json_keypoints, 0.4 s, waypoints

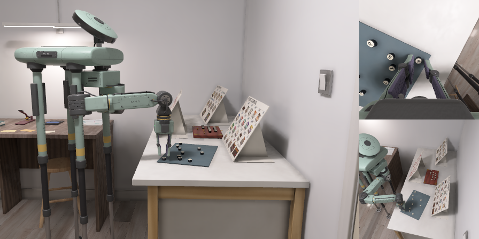R 586 -205 48, 0 0 -100, -89 -45 0, 24. Base. Camera 1022 -1515 462, -26 95 -19, 96 27 1
{"arm": {"points": [586.1, -205.8, 168.3, 605.9, -195.5, 48.3, 566.4, -215.5, 48.3]}, "base": [0.0, 0.0, 0.000]}

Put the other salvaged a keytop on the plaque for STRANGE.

{"arm": {"points": [586.8, -204.2, 148.8, 601.6, -196.3, 28.8, 571.9, -211.4, 28.8]}}
